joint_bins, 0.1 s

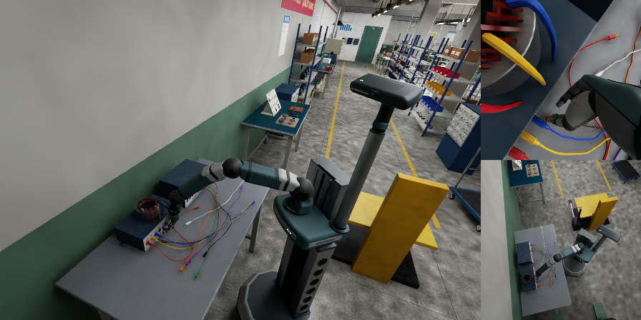R joints 25 71 63 36 113, 683 -264 53, 56 35 -75, -51 -57 -64, 8, tips 13 30 124, 16 63 125, 7 44 66. Torso joints 747. Base. Camera 698 741 1108, -33 -79 -51, -94 34 8

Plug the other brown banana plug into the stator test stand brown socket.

128 126 131 126 128 8 128 130 128 128 127 128 128 128 129 128 128 128 128
